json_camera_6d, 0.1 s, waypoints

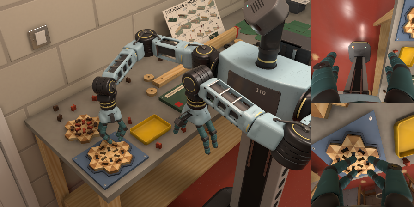R -162 132 1335, 10 89 45, 93 -24 27, 24, tips 18 -20 130, 19 20 130, -19 19 130, -19 -20 130. L 127 107 1087, 3 79 61, -70 -42 58, 112, tips 19 66 131, 19 -66 131, -19 -66 131, -19 66 131. Base. Camera 1001, -3 -79 -61
{"right": {"position": [-0.162, 0.132, 1.335], "rotation": [-0.344, -0.389, 0.855, 0.933, -0.241, 0.265], "gripper": 0.024, "thumb": [0.018, -0.020, 0.130], "index": [0.019, 0.020, 0.130], "middle": [-0.019, 0.019, 0.130], "ring": [-0.019, -0.020, 0.130]}, "left": {"position": [0.127, 0.107, 1.087], "rotation": [-0.712, 0.450, -0.539, -0.701, -0.419, 0.577], "gripper": 0.112, "thumb": [0.019, 0.066, 0.131], "index": [0.019, -0.066, 0.131], "middle": [-0.019, -0.066, 0.131], "ring": [-0.019, 0.066, 0.131]}, "base": [0.000, 0.000, 0.000]}

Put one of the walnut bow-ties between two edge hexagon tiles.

{"right": {"position": [-0.115, 0.146, 1.305], "rotation": [-0.439, -0.407, 0.801, 0.892, -0.300, 0.337], "gripper": 0.017, "thumb": [0.018, -0.016, 0.130], "index": [0.019, 0.015, 0.129], "middle": [-0.019, 0.014, 0.129], "ring": [-0.019, -0.015, 0.129]}, "left": {"position": [0.126, 0.107, 1.087], "rotation": [-0.712, 0.449, -0.539, -0.701, -0.420, 0.576], "gripper": 0.112, "thumb": [0.019, 0.066, 0.131], "index": [0.019, -0.066, 0.131], "middle": [-0.019, -0.066, 0.131], "ring": [-0.019, 0.066, 0.131]}, "base": [0.000, 0.000, 0.000]}
